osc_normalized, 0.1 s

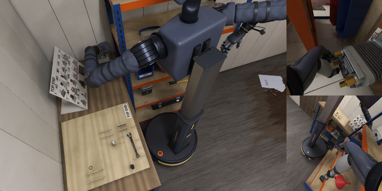R 18 -467 242, 0 0 -100, 13 99 0, 96, tips 15 -12 123, 21 106 124, 4 106 125, -13 107 122, -28 104 102. L 632 207 182, 74 -19 -64, 25 97 1, 18, tips 15 -24 124, 15 -70 125, 6 -44 74, -10 -40 66, -21 -39 60. Base. Camera -420 559 1135, 47 -30 -83, -58 -81 -4

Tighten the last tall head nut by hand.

[0.000, 0.000, 0.000, 0.000, 0.000, 0.000, -1.00, 0.000, 0.000, 0.000, 0.000, 0.000, 0.000, 0.000, 0.000, 0.000, 0.000, 0.000, 0.000, 0.000, 0.000, 0.000, -0.005, 0.004, -0.005, 0.001, 0.000, 0.109, 0.63, 0.000, 0.000, 0.000, 0.000, 0.000, 0.000, 0.000, 0.000, 0.000, 0.000, 0.000, 0.000, 0.000, 0.000, 0.000, 0.000, 0.000, 0.000]
